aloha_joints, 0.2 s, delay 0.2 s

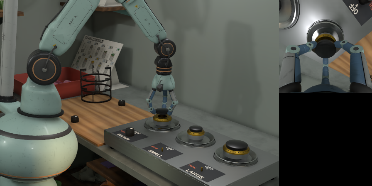R joints 24 22 114 5 37 -127, 387 -177 140, -1 0 -100, -17 99 0, 53, tips 0 -35 146, 30 18 146, -30 18 146. Torso joints 276. Base. Camera -638 -1339 673, 59 75 -29, 79 -61 1
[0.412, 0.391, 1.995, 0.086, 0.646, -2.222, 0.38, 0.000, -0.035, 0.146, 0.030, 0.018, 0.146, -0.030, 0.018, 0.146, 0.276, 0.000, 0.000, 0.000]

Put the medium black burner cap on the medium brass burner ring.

[0.410, 0.405, 1.995, 0.086, 0.632, -2.221, 0.27, 0.000, -0.012, 0.137, 0.002, 0.002, 0.133, -0.003, 0.002, 0.133, 0.276, 0.000, 0.000, 0.000]
